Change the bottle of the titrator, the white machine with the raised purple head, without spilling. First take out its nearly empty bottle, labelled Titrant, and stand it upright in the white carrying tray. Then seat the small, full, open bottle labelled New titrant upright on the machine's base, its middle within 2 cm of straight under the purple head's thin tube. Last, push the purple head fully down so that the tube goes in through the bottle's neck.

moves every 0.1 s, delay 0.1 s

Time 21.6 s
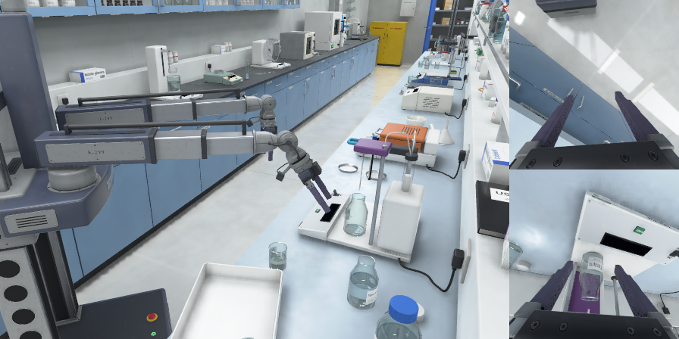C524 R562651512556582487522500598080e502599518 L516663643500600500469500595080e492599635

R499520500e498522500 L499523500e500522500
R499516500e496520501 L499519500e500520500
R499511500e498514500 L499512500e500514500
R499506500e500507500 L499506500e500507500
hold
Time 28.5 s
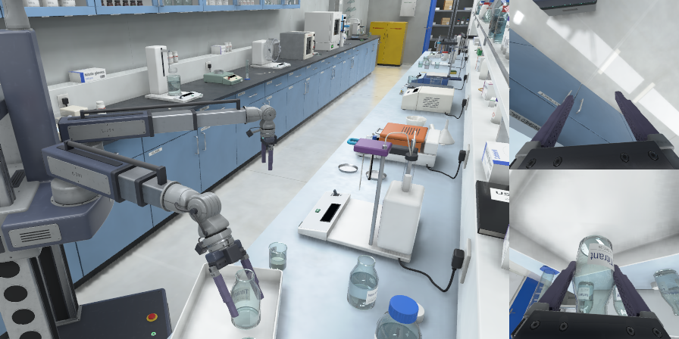C524 R500659411541581457572500569067e453608451 L516671643500600500469500595080e492608635

R499512501e500514500 L500513501e500514500
R500512501e500514500 L500513501e500514500
R500507500e501508500 L499507501e500508500
L499501500
hold
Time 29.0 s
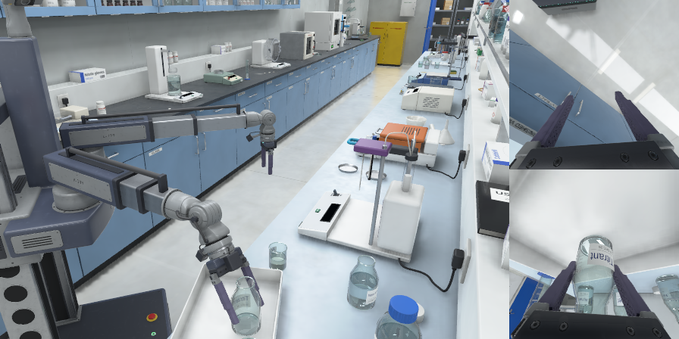C524 R500664411541581457572500569067e453613451 L516675643500600500469500595080e492613635

hold
hold
R499499501500500500513
hold
hold
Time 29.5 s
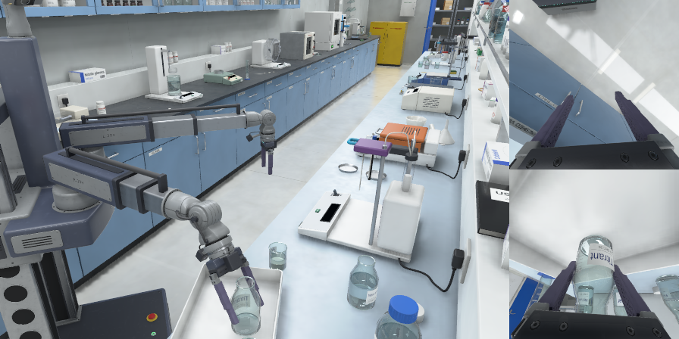C524 R500664411541581458572500569067e453613451 L516675643500600500469500595080e492613635

hold
hold
hold
hold
hold
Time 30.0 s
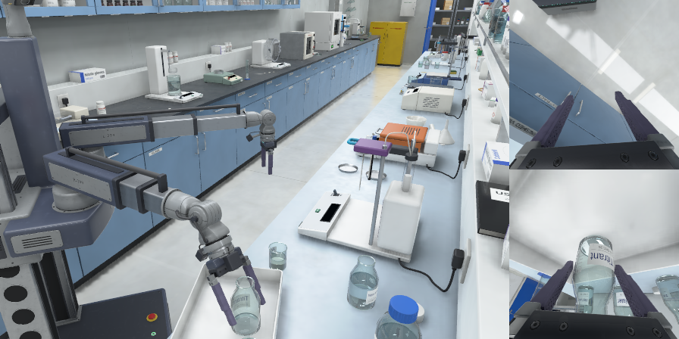C524 R500664412541581458572500569080e453613451 L516675643500600500469500595080e492613635

hold
hold
R500499501
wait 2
R494496507498500498500
R487491514496500496500
R481486520493500494500
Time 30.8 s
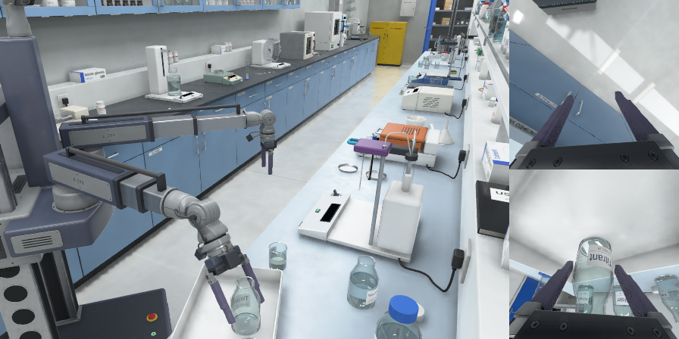C524 R496661415544577454572500569080e449613455 L516675643500600500469500595080e492613635

R480482522491500492500
R486481523492499492500
R495482523492498492500
R507482525493496493500
R518484528494494494500
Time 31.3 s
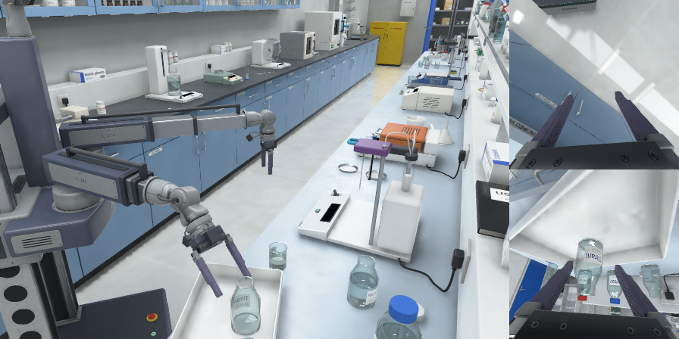C524 R492653427555564446570500571080e436613472 L516675643500600500469500595080e492613635

R528488526496492495500
R536493522498489497500
R545499516500487500500
R551503512501485502500
R554506507502483503500
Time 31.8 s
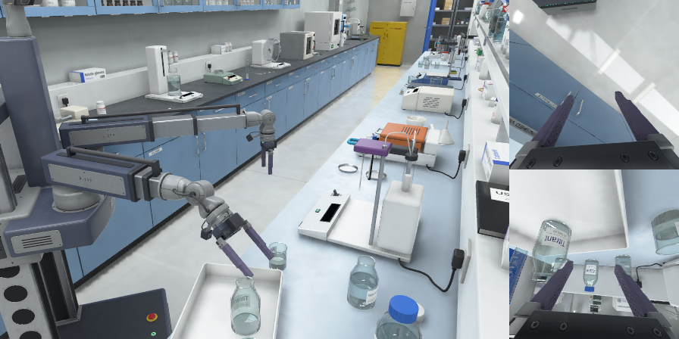C524 R517651438568561460551500586080e448613474 L516675643500600500469500595080e492613635

R553508503503483504500
R552509500503483505500
R551509500502483505500
R546508500502485505500
R539507499502487505500
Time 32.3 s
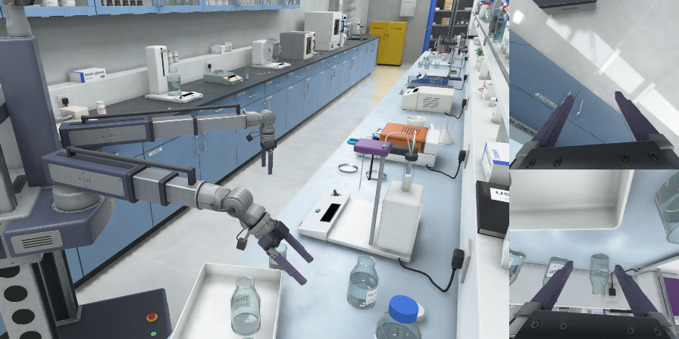C524 R544656439570570483524500597080e474613460 L516675643500600500469500595080e492613635

R529505499501490504500
R519502499500493502500
R509500500
hold
R499499501500500500500
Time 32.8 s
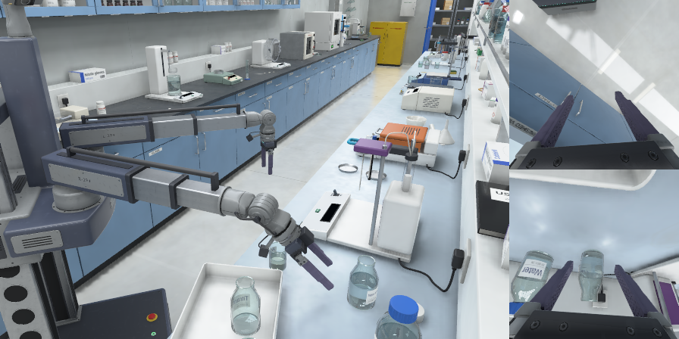C524 R551658438569572489515500599080e485613455 L516675643500600500469500595080e492613635

hold
R500499500
R507499498500500500500
R515500496500500501500
R524502495500500502500
R529503495501500502500
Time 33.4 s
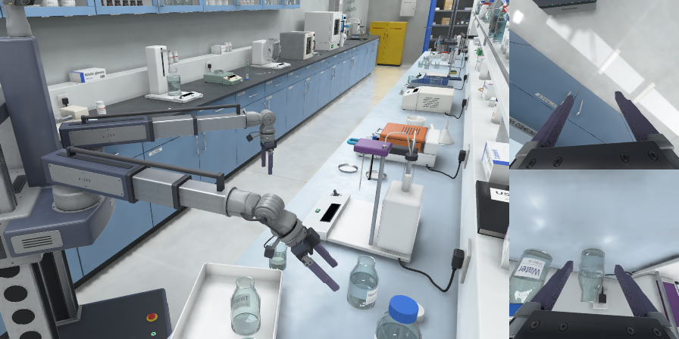C524 R557659437567573490515500599080e492613453 L516675643500600500469500595080e492613635

R529504495501500503500
R525505496500500504500
R520505497500500505500
R517505498501500505500
R514505498501500505500
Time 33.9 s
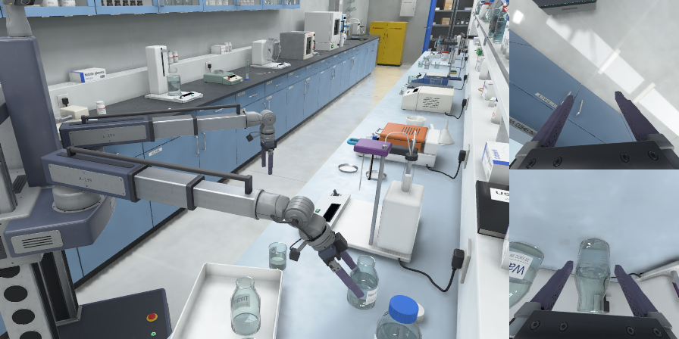C524 R572662435561579491515500599080e509613450 L516675643500600500469500595080e492613635

R511504498501500504500
R505502499
hold
hold
R499498501500500500460
R500499501500500500460
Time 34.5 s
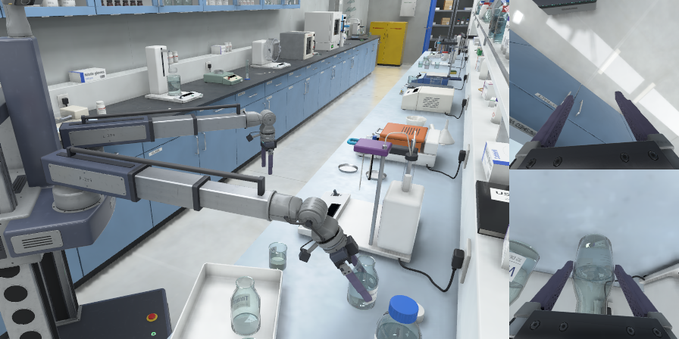C524 R574664434558581491515500599080e514613449 L516675643500600500469500595080e492613635

R499499500500500500460
R499498500500500500460
R499498500500500500460
R499498501500500500490
R499498501500500500490
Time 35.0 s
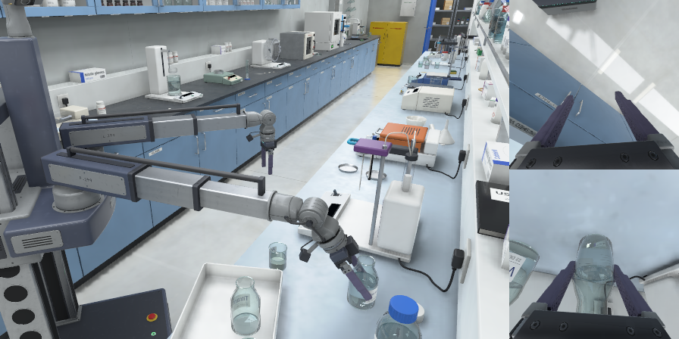C524 R574664434558581491515500599069e514613449 L516675643500600500469500595080e492613635

R499498501500500500490
hold
hold
hold
R499498500
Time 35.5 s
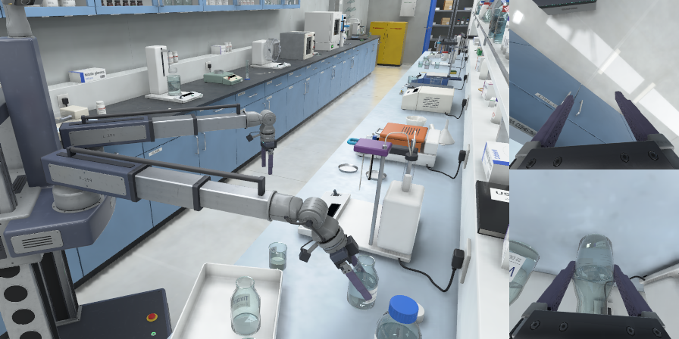C524 R574664434558581491515500599069e514613449 L516675643500600500469500595080e492613635

hold
hold
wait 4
R499496500 L499497501
R499490500e499492501 L499491501e500492500
R499483500e499485501 L499484500e500485500
